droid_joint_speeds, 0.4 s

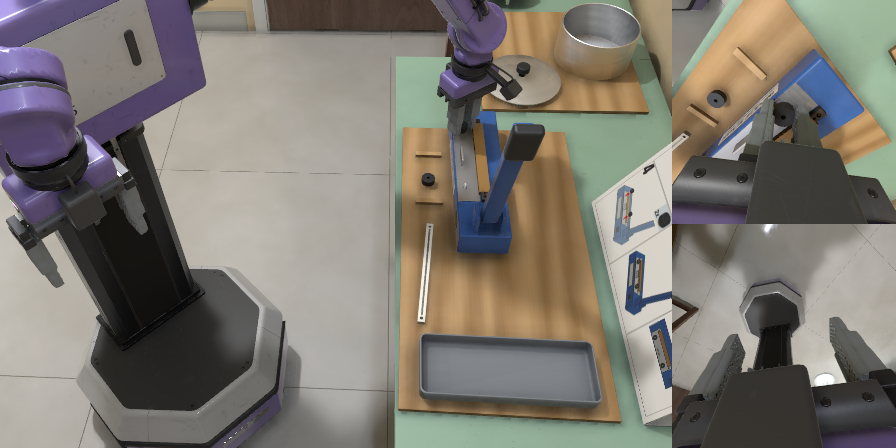R joints 170 25 32 117 -5 -82 65, 395 -153 372, 0 0 -100, 0 -100 0, 94. L joints 126 14 -42 105 59 -41 101, 366 535 89, 0 0 -100, 18 98 0, 23. Torso joints 758. Base. Camera 916 -249 957, -48 41 -78, 67 74 -3

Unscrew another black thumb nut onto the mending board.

[0.00, 0.00, 0.00, 0.00, 0.00, 0.00, 0.00, 0.00, -0.02, -0.05, -0.04, 0.01, 0.10, -0.06, 0.55, 1.00, 0.000, 0.000, 0.000, 0.000]
